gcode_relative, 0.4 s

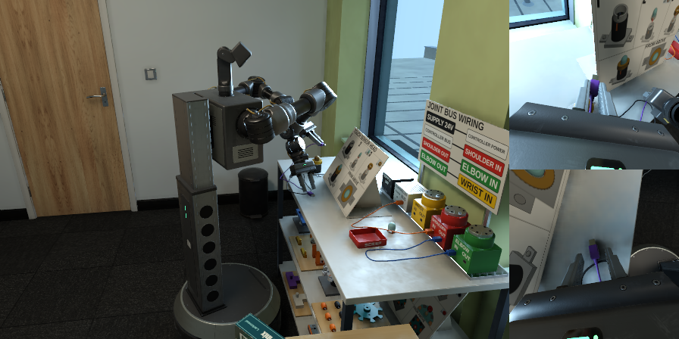R 359 -195 832, -1 -57 -82, -100 2 0, 40. L 546 -23 972, 37 -72 -59, -89 -46 0, 16. Base. Camera -636 -1523 1601, 44 82 -38, 88 -48 -2

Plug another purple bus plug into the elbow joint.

T1 G91 G1 X-0.4 Y-7.9 Z-12.4
T2 G91 G1 X0.0 Y0.0 Z0.0 A0.0 B0.0 C0.0 S0.0
